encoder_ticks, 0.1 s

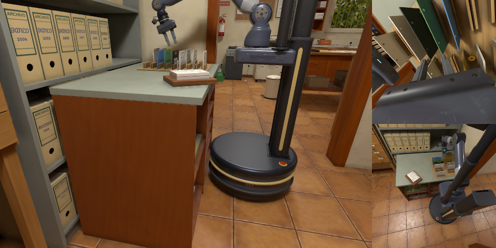R joints -6 58 55 2 88 -79, 567 64 934, -36 -1 -93, 93 -9 -36, 36. Torso joints 533. Base. Camera 74 1410 968, 26 -89 -38, -96 -29 1
1976,2712,2675,2071,3046,1149,36,533,0,0,2048

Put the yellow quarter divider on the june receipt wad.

2011,2700,2689,2000,2963,1090,36,533,0,0,2048
